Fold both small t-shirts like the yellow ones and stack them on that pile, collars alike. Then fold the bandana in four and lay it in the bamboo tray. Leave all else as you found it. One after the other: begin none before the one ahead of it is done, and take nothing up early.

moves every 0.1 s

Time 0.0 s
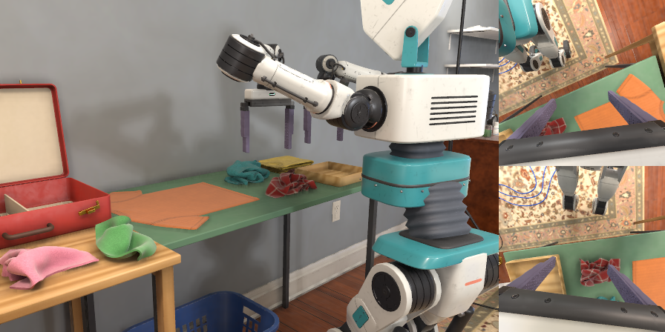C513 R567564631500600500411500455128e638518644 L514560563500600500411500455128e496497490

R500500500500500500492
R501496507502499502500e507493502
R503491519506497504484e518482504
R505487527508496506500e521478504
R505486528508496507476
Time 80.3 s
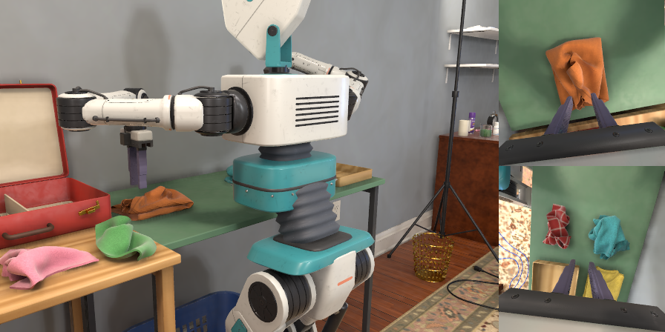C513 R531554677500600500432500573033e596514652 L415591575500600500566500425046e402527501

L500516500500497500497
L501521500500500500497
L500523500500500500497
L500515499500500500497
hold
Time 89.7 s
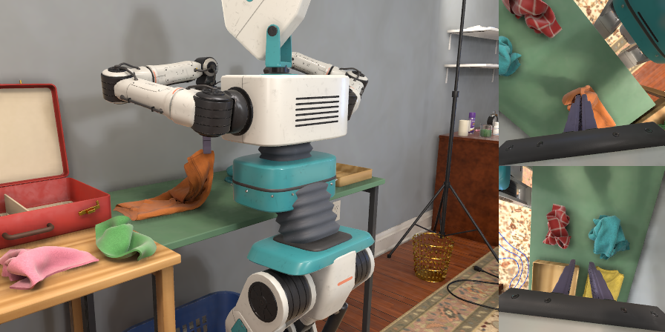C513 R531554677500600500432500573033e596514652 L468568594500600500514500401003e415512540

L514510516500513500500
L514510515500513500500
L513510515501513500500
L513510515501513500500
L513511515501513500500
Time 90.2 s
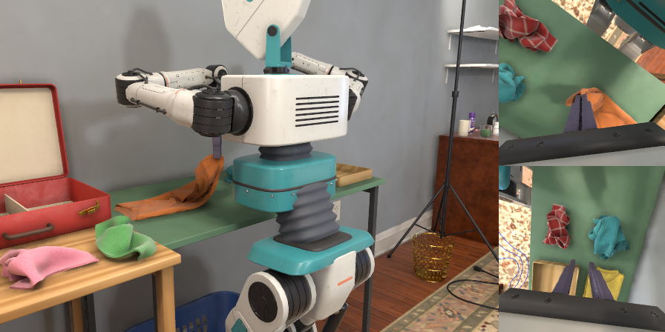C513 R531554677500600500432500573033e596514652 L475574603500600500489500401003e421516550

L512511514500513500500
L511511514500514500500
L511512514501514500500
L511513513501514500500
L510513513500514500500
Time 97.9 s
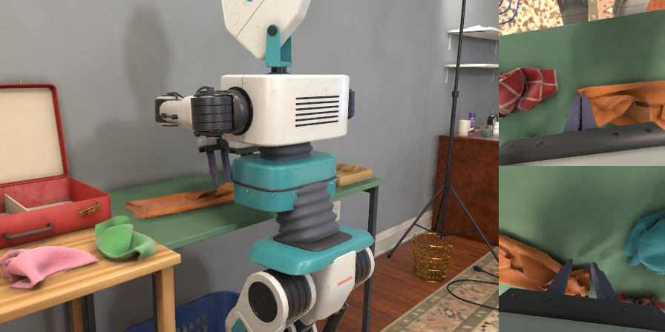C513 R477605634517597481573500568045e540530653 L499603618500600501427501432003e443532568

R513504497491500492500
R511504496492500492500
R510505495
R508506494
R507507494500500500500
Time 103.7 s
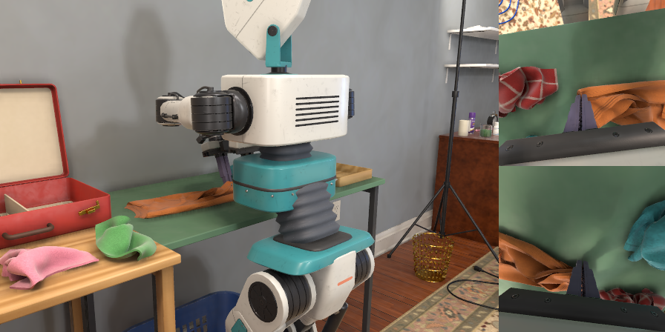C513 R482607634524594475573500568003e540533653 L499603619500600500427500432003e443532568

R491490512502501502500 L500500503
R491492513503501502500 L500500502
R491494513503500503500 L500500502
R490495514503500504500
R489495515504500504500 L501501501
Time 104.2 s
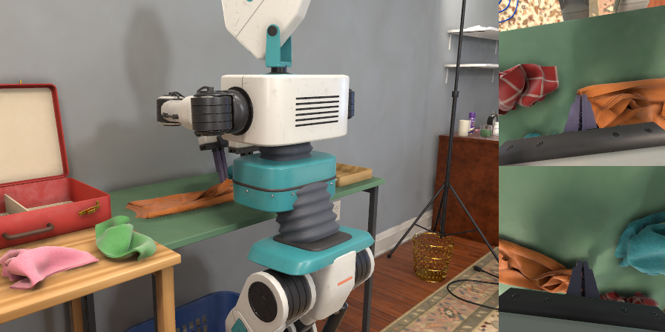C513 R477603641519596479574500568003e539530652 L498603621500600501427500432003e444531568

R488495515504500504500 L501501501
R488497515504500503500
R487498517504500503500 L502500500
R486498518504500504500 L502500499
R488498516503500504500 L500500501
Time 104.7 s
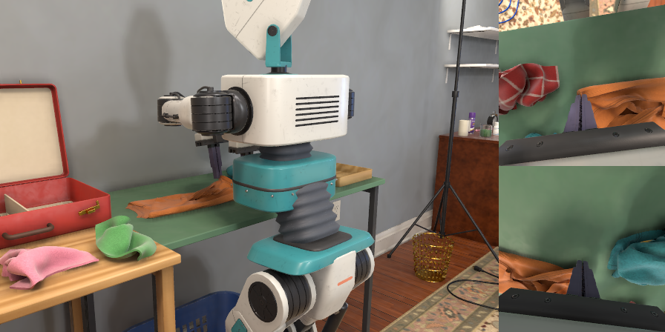C513 R471602649513598486573500568003e536529651 L498603621500600500427501432003e444531569

R493499509
R498500503501500501500
hold
hold
hold
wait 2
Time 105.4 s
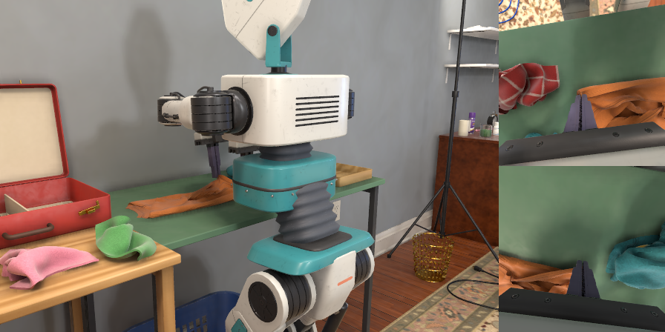C513 R470601651512598487573500568003e536529651 L498603621500600500427501432003e445531569

R494499503502500501500 L502499496
R489499507504500503500 L504498491
R487498509505500504500 L505498489
R487498510504500504500 L505498490
R487498510504500504500 L506498490
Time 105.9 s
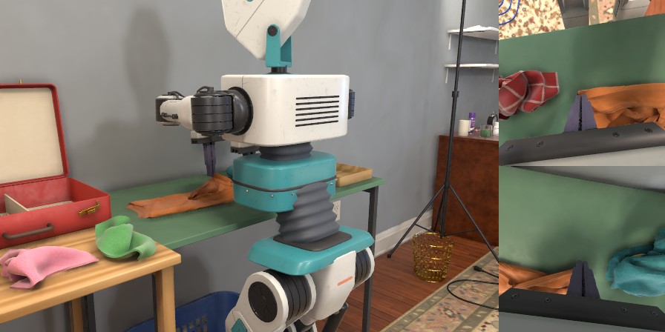C513 R464601655506600493573500568003e534528650 L501602617500600501427501432003e443531568

R487498509505500505500 L506498490
R487498509505500505500 L506497489
R488499509504500504500 L506497490
R492499506 L504499494
L502500497
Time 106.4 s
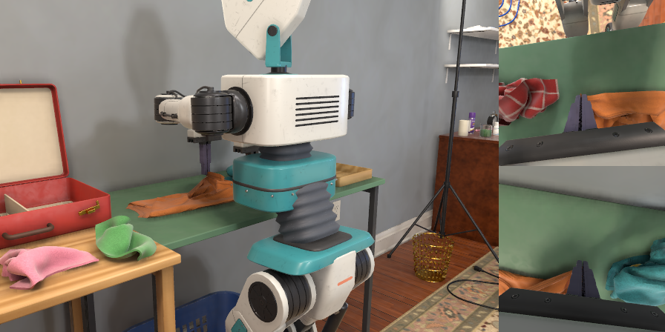C513 R458600659501600499573500568003e532527649 L503601613500600501427501431003e442530568

R499499502501500501500
hold
hold
hold
R501507502 L502507501
R502514503 L502513503
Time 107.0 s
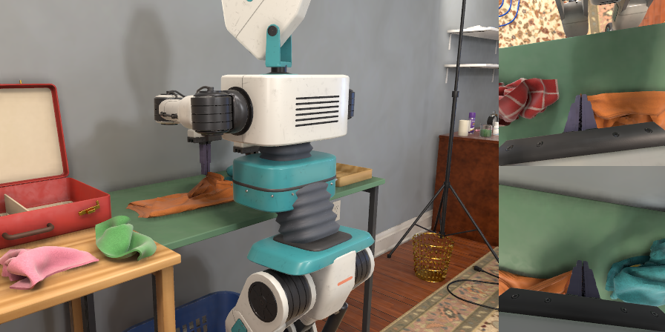C513 R459601659500600500573500568003e533528649 L503602613500600501427501431003e443531568

R502514504 L501513503
R501509503 L501509502499500499514
R500505502 L502505501500500499507
R500502501 L502502500500501500500
hold
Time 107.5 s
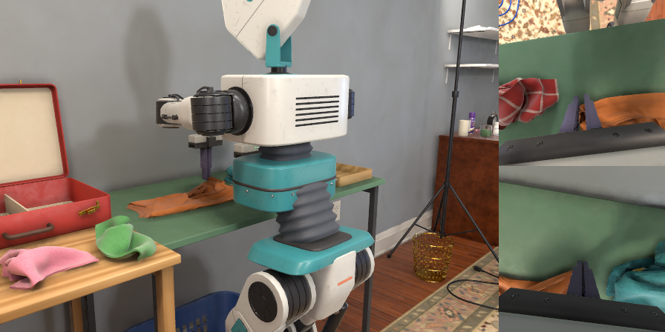C513 R459605660500600500573500568003e533530649 L503606614500600501427501432017e444533568

hold
hold
L500500500500500500508
hold
L500499501500500500517
hold
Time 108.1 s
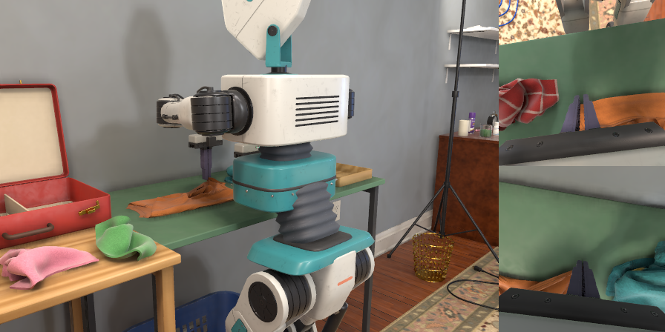C513 R459605660500600500573500568003e533530650 L503606614500600501427500432017e444533568

L501497501500500500511
L501489500
L499480500
L498474501
L498472502500500500515
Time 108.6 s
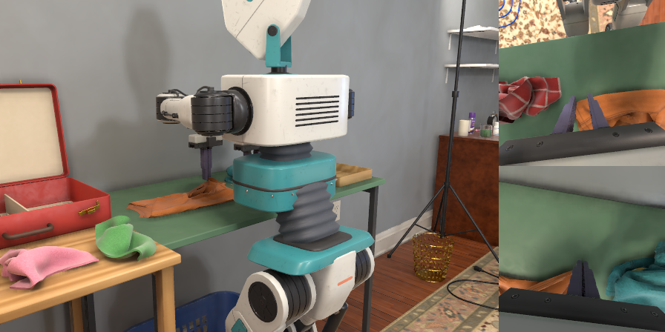C513 R459605660500600500573500568003e533530650 L503598615500600501427501432028e444529568

L495476502
L491482503500500500513
L486486504
L481488505500500500514
L475491505
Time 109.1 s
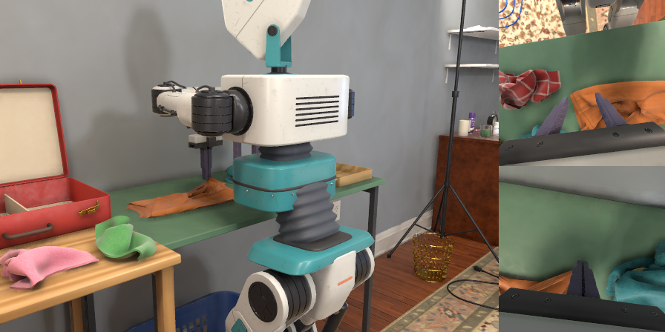C513 R459605660500600500573500568003e533530650 L497588616500600501427501432070e440524566

L474493505
L483496504
hold
hold
hold
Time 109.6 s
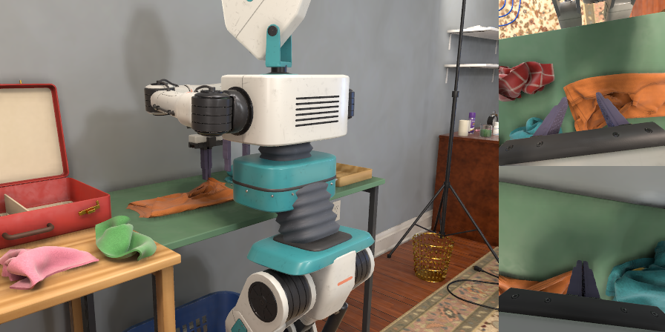C513 R459605660500600500573500568003e533530650 L490586618500600501427501432070e437523564

L500500502500492500496
L500501505500485500492
L500501506500482500500
L500501506500482500489
L500502505500482500500
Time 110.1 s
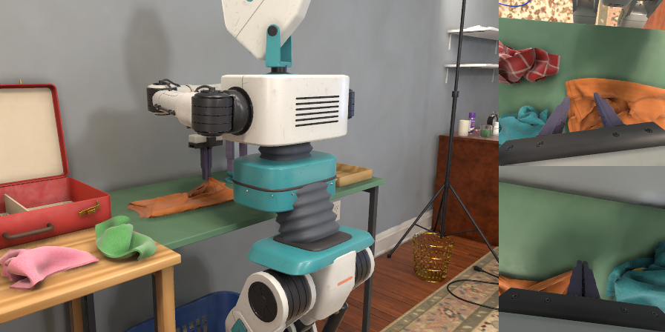C513 R459605660500600500573500568003e533530650 L490586620500600501446500416059e438523565

L500503505500482500496
L500503505500482500500
L500503505500483500497
L500504505500483500500
L500505504500482500496
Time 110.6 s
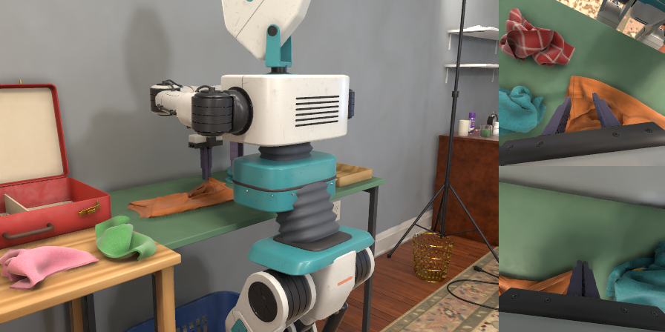C513 R459605660500600500573500568003e533530650 L490588623500600500477500403052e440523566

L499505504500482500500
L499505504500483500496
L500506504500483500500
L500506504500482500497
L500506503500482499500
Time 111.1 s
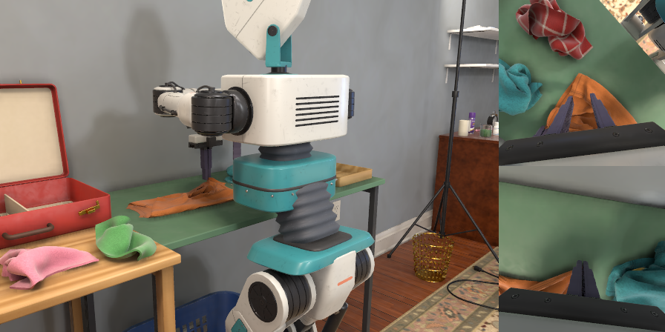C513 R459605660500600500573500568003e533530650 L490591625500600500511500401041e442525567

L500506503500483499496
L499507503500483500500
L500507503500482501497
L500507502500482500500
L500508502500484500500
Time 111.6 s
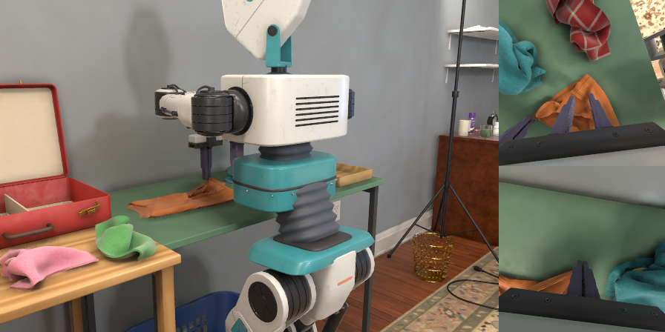C513 R459605660500600500573500568003e533530650 L490595627500600499544499410034e443526568

L499510503501490500500
L500511503
L499514502500500500500
L499516501
L500518501
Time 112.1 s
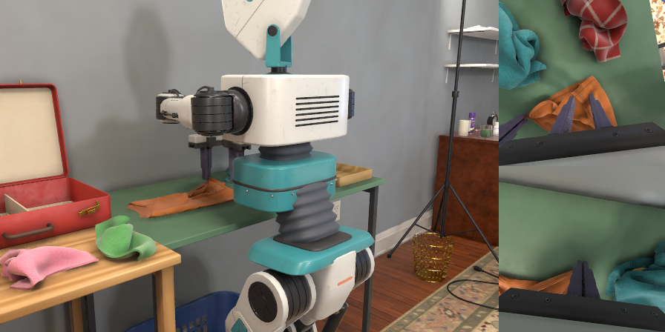C513 R459605660500600500573500568003e533530650 L489602628500600500552500414034e444530568

L500518501
L500511501
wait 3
L499500500
hold
L499500500
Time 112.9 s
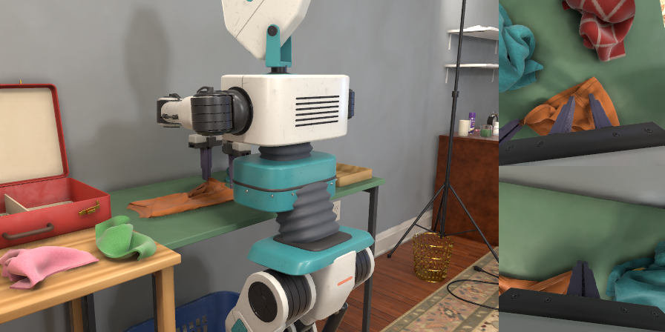C513 R459605660500600500573500568003e533530650 L489607628500600500552500414034e444532568

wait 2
L500500500500500500490
L500500500500500500490
L501500499500500500490
hold
L501500499500500500490
L501500499500500500490
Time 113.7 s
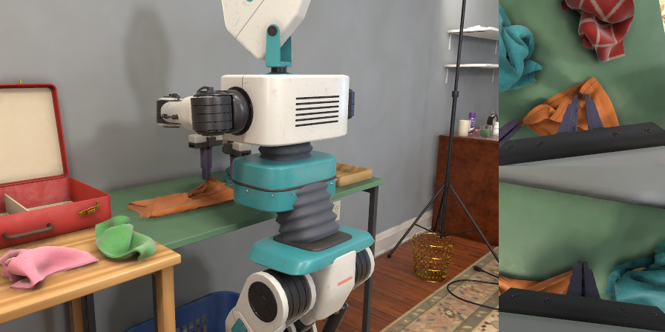C513 R459605660500600500573500568003e533530650 L489607628500600500552500414016e444532568

L501500499500500500492
L500500499500500500493
L500500499
L501500499500500500495
hold
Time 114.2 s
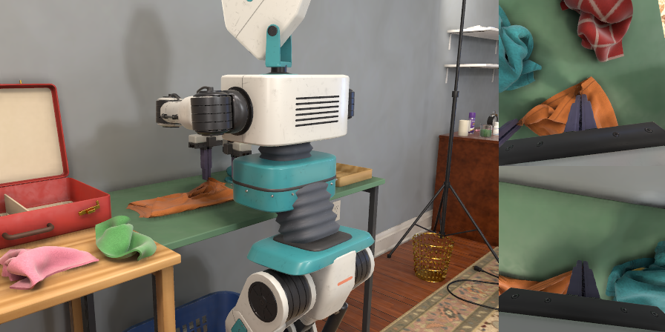C513 R459605660500600500573500568003e533530650 L490607627500600500552500414002e444532568

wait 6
L501500500
hold
hold
hold
hold
L503490497500498500500
L506480494500496500500
